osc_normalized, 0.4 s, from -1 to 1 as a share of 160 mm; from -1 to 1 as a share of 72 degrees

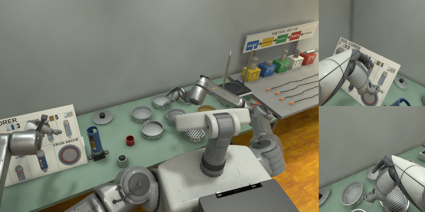R 675 -50 923, 34 66 -67, 89 -46 0, 46, tips 12 8 134, 16 94 136, 7 47 80, -11 44 71. L 467 511 1032, 57 -48 -67, -64 -77 0, 62, tips 12 -12 134, 25 -90 136, 7 -90 135, -11 -43 71. Base. Camera -304 260 1711, 75 -20 -63, -26 -97 1

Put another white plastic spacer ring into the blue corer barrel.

[0.214, -0.529, -0.098, 0.001, 0.003, -0.155, 0.11, 0.000, 0.000, 0.000, 0.000, 0.000, 0.000, 0.000, 0.000, 0.000, 0.000, 0.000, 0.000, 0.000, 0.000, 0.000, 0.000, 0.000, 0.000, -0.20, 0.000, 0.000, 0.000, 0.000, 0.000, 0.000, 0.000, 0.000, 0.000, 0.000, 0.000, 0.000, 0.000, 0.000, 0.000]
